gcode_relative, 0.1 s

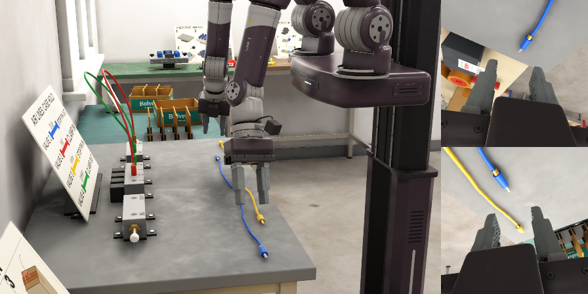R 352 -234 101, -2 -39 -92, 96 -27 9, 42. L 361 384 110, 2 44 -90, -97 -22 -13, 43. Base. Camera 581 1440 532, -14 -95 -28, -99 15 -1

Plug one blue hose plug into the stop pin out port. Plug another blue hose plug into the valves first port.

T1 G91 G1 X-1.6 Y2.1 Z-8.9 A-2.6 B1.6 C2.9 S41.6
T2 G91 G1 X-2.7 Y6.9 Z-10.9 A1.8 B2.0 C-2.4 S42.6
